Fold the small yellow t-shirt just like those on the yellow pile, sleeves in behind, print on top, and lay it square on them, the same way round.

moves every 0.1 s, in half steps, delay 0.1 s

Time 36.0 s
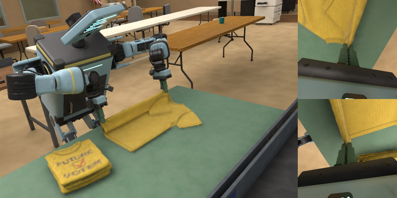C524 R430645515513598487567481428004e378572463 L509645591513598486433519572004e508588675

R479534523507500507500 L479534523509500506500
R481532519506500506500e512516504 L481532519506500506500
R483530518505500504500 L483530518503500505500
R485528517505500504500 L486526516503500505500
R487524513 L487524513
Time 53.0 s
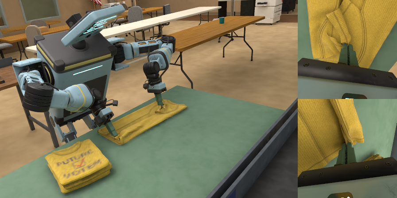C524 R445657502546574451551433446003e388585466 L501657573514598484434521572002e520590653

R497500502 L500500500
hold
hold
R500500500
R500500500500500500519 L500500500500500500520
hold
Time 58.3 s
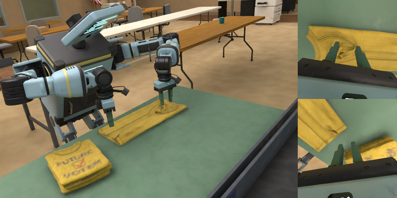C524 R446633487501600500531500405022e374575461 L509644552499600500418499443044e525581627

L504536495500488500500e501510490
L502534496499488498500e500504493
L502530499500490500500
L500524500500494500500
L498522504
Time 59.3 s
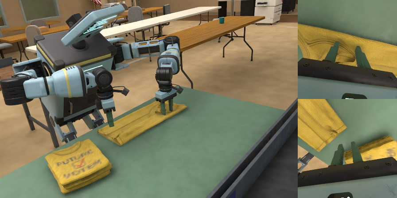C524 R446633487501600500531500405022e374575461 L509658552500600500427500432044e525586626

L486500516
L485500517
L485500517
L485498517
L485498517
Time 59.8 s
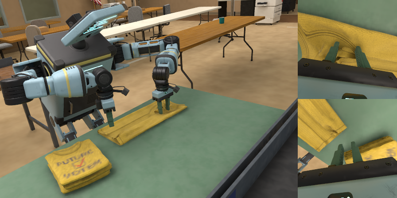C524 R446633487501600500531500405022e374575461 L505658556500600500427500432044e525586629

L485498517
L485500517
L485500517
L485500517
L485500517
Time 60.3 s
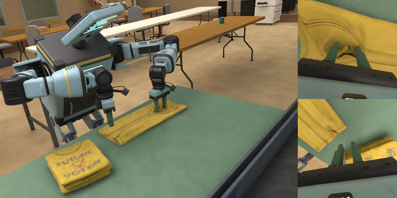C524 R446633487501600500531500405022e374575461 L501658561500600500427500432044e524586633

L485500517
L485500517
L485498514
L491498508
hold
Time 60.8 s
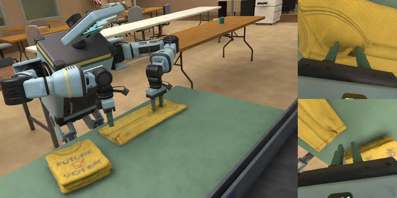C524 R446633487501600500531500405022e374575461 L497657566500600500427500432044e524587636

hold
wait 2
L494500509e500494507
L485500517e498492508
L481500519
L483500518
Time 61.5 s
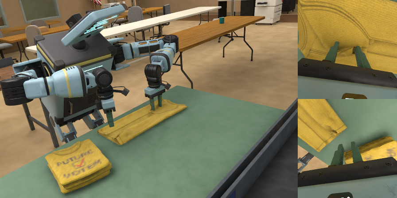C524 R446633487500600500531500405022e374575461 L495657567500600500427500432044e524586637

L483502518
L483500518
L483500518
L483500518
L485498517
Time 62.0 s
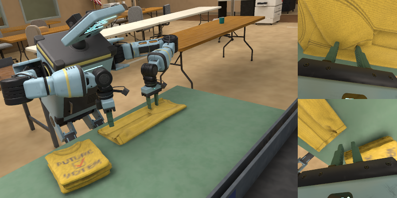C524 R446633487501600500531500405022e374575461 L490657573500600500427500432044e523587640

L486496516
L487490513
L489484512
L490480506
L490476499
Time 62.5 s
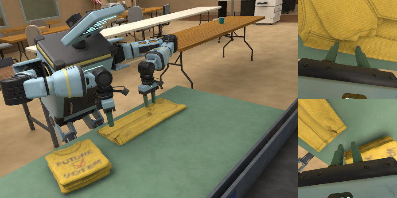C524 R446633487501600500531500405022e374575461 L486655577500600500427500432044e523586643

L487472491
L485468483
L484464479
L484464475e505474464
L483468473e502470461
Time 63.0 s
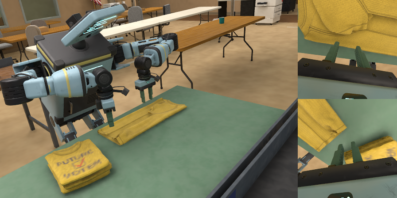C524 R446633487501600500531500405022e374575461 L483648575500600500426500432044e524583639

L480470472e501478457
L475476471e501480452
L469480465e501478445
L462486462
L458488460
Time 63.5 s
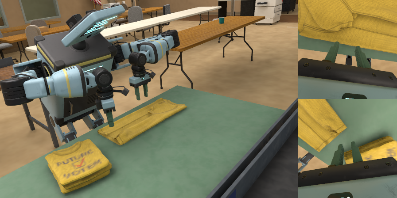C524 R446633487500600500531500405022e374575461 L476639566500600500427500432044e524576626

L456488459
L456488459
L458490460
L464492466
L480494479
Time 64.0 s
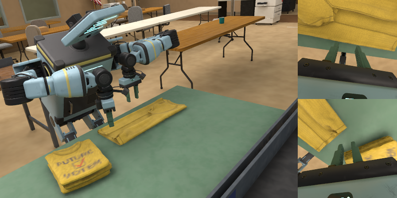C524 R446633487500600500531500405022e374575461 L464636555500600500427500432044e521572606

hold
L500500500
hold
R500502500500502500528 L499500498499500498505
R504508502499514503500 L488506489
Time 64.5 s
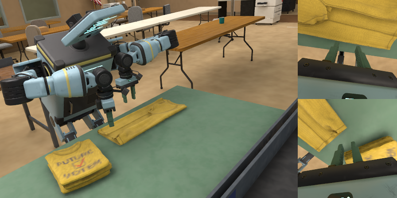C524 R446633488501600500531500405022e374575461 L461635552499600500427499432044e520572602

R506514506500524504500 L477512479499500498500e486492462
R507516507500528504500 L472514475499500498500e484496456
R507516507501530502500 L471512473496500498500e485504457
R508516509501530502500 L471514473e482504457
R508516509500528504500 L472514475499500498500
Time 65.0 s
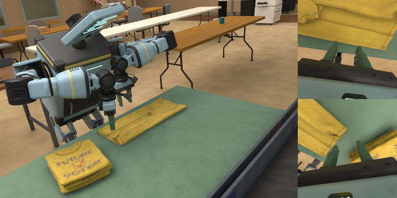C524 R447636489498600501510501401050e377575462 L455638547501600498427500432049e516572592

R507514507500528504500 L472514475499500498500
R507514507501530502500 L471512473496500498500
R507516507501530502500 L471512473
R508516509499530503500 L471514473497500499500
R508516509500528504500 L472514475497500499500
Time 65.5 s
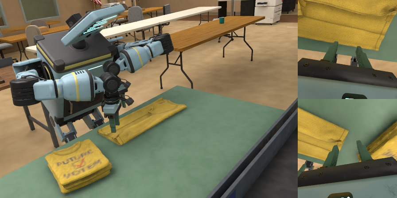C524 R450640491495600503482502402050e380577463 L447642540503600497427500432049e510573581

R507516507502528503500 L472512475496500498500
R507516507501530502500e513500506 L471514473
R505514508499530503500 L471514473499500498500
R508514509499528503500 L472512475499500498500
R508516509501528502500 L472512475496500498500
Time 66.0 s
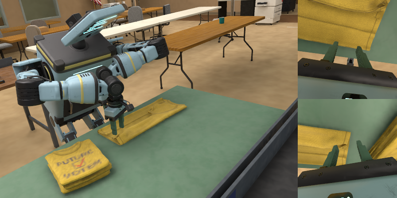C524 R451644493493600505458502409050e384578465 L440645533504600495427500432049e503575571

R507516507502530503500 L472514475e471500469
R507516507500530504500 L472514475499500498500
R507516507499528503500 L475514475498500497500
R505516508501526502500 L478514481
R504516507501516502500 L484514486
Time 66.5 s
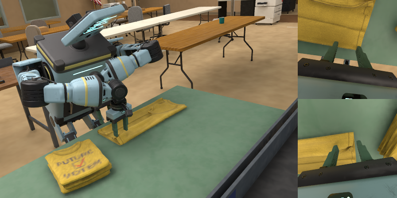C524 R454649495492599508432500427050e387581466 L432649526507600493427500432049e495576562

R500516504 L490516492498500501500
R498518504 L496518498
R498520504 L499520498
R498522504 L500522500
R496524505 L500522500
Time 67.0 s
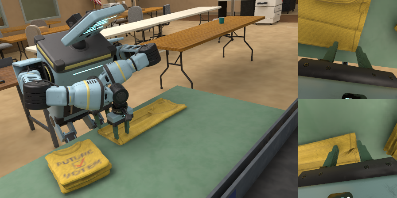C524 R454654497492599509427500432050e388583466 L429654523507599492427500432049e493579560

R495522503 L500522500
R497520502 L500522500
R498520504 L500520500
R498518504 L500516500
hold
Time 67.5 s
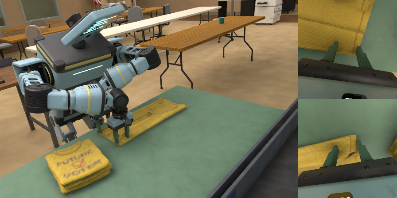C524 R453660498492599509427500432050e388587466 L429660523507599492427500432049e492583559

L500504500
hold
hold
R500506500503500498497 L503506501500500500497
R500508500506502494500 L502508499
R498508501504500495497
